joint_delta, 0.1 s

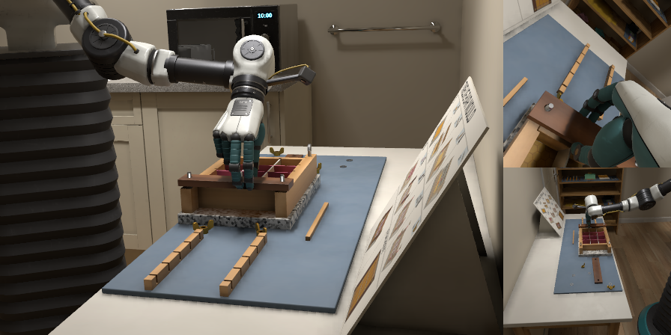R joints 25 41 50 0 -88 98, 344 -692 94, -2 0 -100, -51 -86 1, 34, tips 15 22 124, 24 71 125, 6 72 125, -10 42 56, -22 42 51. Torso joints 454. Base. Camera 83 -1760 387, 23 94 -24, 97 -25 -4

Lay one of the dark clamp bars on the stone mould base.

R502497490496509501487t501503500i500499499m500499500r500500500l501500500 B500500500
